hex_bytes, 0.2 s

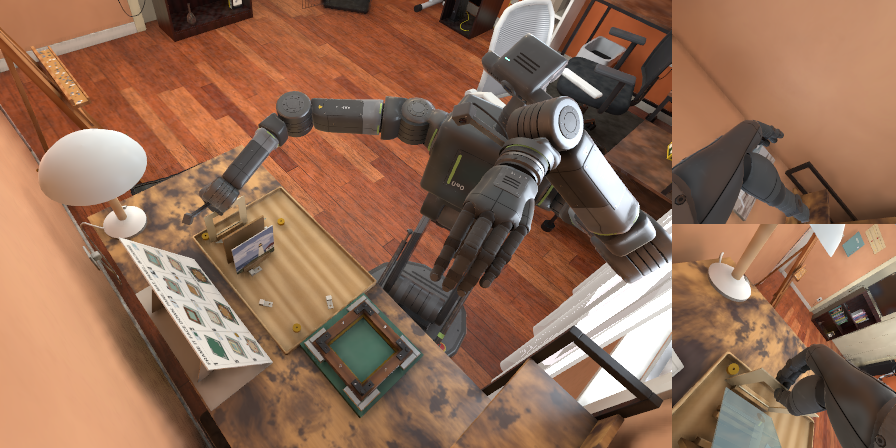R -272 1005 761, 16 98 14, -66 0 75, 0, tips 15 40 124, 24 52 125, 7 52 125, -10 42 56, -22 42 51. L 184 435 267, -33 81 -49, 46 59 67, 96, tips 15 12 123, 21 -106 124, 4 -106 125, -13 -107 122, -28 -104 102. Base. Camera 1145, 7 81 59, 100 -8 0

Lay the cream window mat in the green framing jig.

7D37FC721800800800FFF8008008008008008008008008008008008008008008008017FD804800800800000800800800800800800800800800800800800800800800800800800
